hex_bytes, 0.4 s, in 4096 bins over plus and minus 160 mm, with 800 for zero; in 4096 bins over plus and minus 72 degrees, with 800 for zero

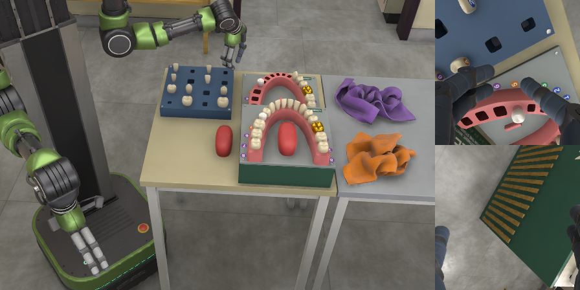R -290 990 610, 33 85 -41, 53 -53 -67, 126, tips 0 -75 146, 12 74 147, -12 74 147. L 70 1034 1449, 0 100 -1, 61 0 79, 28, tips 0 23 145, 12 -22 147, -12 -23 146. Base. Camera 1153, 1 71 70, 100 -1 0

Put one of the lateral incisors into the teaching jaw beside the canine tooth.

7F37FD800800800800000800800800800800800800800800AD35F9A9A7EB7FB703C62800800800800800800800800800800800800
